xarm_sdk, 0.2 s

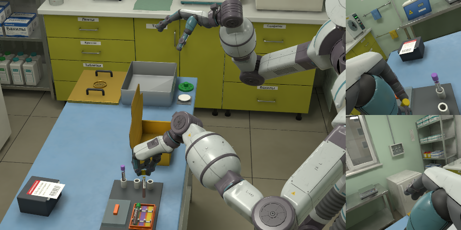R 691 -232 470, 69 36 -63, 61 -76 23, 119, tips 21 -14 152, 30 130 154, 6 130 155. L 746 189 139, 17 -7 -98, -92 -37 -13, 2, tips 21 -41 153, 25 -71 155, 9 -54 79. Base. Camera 511 1496 1247, 8 -83 -55, -100 -10 0
right.set_servo_cartesian([691.3, -232.0, 469.9, 160.0, -47.7, 53.9])
right.set_gripper_position(850)
right.move_thumb(21.3, -13.6, 151.9)
right.move_index(29.9, 129.6, 153.6)
right.move_middle(5.7, 130.3, 154.5)
left.set_servo_cartesian([746.4, 189.2, 139.2, -172.6, -7.5, -68.8])
left.set_gripper_position(12)
left.move_thumb(21.3, -40.6, 153.0)
left.move_index(24.7, -70.9, 155.1)
left.move_middle(8.9, -54.4, 79.5)
base.move(0.0, 0.0, 0.0)

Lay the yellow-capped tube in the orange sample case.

right.set_servo_cartesian([691.4, -232.0, 469.9, 160.0, -47.7, 53.9])
right.move_thumb(21.2, -13.5, 151.9)
right.move_index(30.0, 129.5, 153.6)
left.set_servo_cartesian([737.5, 207.9, 121.3, -173.5, 4.2, -74.8])
left.set_gripper_position(2)
left.move_thumb(22.4, -51.3, 149.6)
left.move_index(26.2, -59.8, 150.7)
left.move_middle(8.9, -55.4, 78.9)
base.move(-0.1, 0.1, 0.0)
